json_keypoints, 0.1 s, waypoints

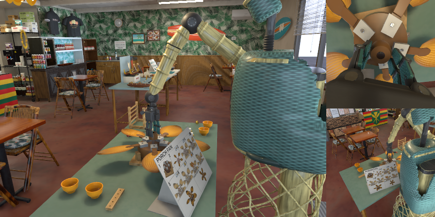R 671 26 937, -1 0 -100, -20 -98 0, 55. Base. Camera -47 1220 1491, 46 -85 -27, -88 -47 -2
{"arm": {"points": [672.1, 26.2, 1056.7, 678.6, 63.3, 936.7, 663.3, -10.4, 936.7]}, "base": [0.0, 0.0, 0.000]}

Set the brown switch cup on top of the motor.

{"arm": {"points": [669.4, 26.9, 1017.9, 676.2, 59.2, 897.9, 662.4, -5.2, 897.9]}, "base": [-0.1, 0.0, 0.000]}
